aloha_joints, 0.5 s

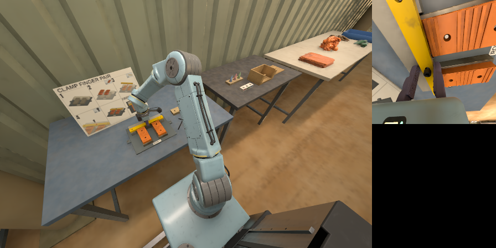R joints 18 42 37 104 -48 54 -69, 563 66 52, -1 0 -100, -100 -1 1, 30. Torso joints 502. Base. Camera 5 142 636, 55 -36 -76, -55 -84 0
[0.313, 0.728, 0.644, 1.812, -0.830, 0.939, -1.198, 0.42, 0.502, 0.000, 0.000, 0.000]

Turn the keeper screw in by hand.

[0.322, 0.713, 0.658, 1.783, -0.817, 0.990, -1.241, 0.42, 0.502, 0.000, 0.000, 0.000]
